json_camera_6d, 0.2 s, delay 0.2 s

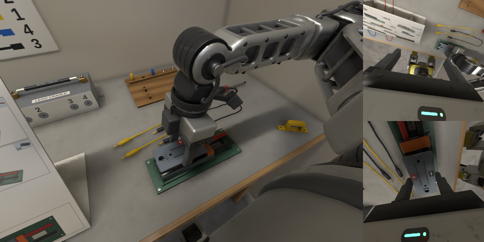R -2 63 353, -13 72 68, 45 65 -61, 58. L -209 -116 80, 0 68 73, 86 -37 34, 110. Base. Head -30 47. Camera 374, 0 -68 -73
{"right": {"position": [-0.002, 0.063, 0.353], "rotation": [0.882, -0.224, 0.414, 0.451, 0.653, -0.608], "gripper": 0.058}, "left": {"position": [-0.209, -0.116, 0.080], "rotation": [-0.506, -0.633, 0.586, 0.863, -0.371, 0.343], "gripper": 0.110}, "base": [0.000, 0.000, 0.000], "head": [-0.528, 0.822]}

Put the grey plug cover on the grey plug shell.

{"right": {"position": [-0.001, 0.069, 0.360], "rotation": [0.884, -0.222, 0.412, 0.448, 0.654, -0.609], "gripper": 0.048}, "left": {"position": [-0.209, -0.116, 0.080], "rotation": [-0.506, -0.633, 0.586, 0.863, -0.371, 0.343], "gripper": 0.110}, "base": [0.000, 0.000, 0.000], "head": [-0.528, 0.821]}
